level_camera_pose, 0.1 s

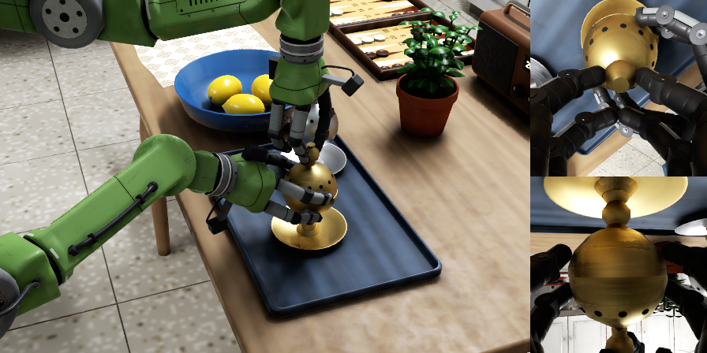R 50 664 898, 74 50 44, -51 0 86, 70, tips 18 -44 147, 18 42 147, -18 46 147, -18 -46 147. L 47 594 915, 1 100 0, -51 0 -86, 21, tips 19 19 146, 18 -17 146, -18 -7 143, -18 7 144. Camera 754, -1 58 82, 100 1 0
R513666474574550544449500586070t500500500i500500500m500500500r500500500 L512649479501600500449500414021t500500500i500500500m500500500r500500500

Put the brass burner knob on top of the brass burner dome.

R513666475574550544449500586051t500506499i500491499m500487499r500513499 L512649479500600500449500414005t500496499i500506498m500501499r500499500
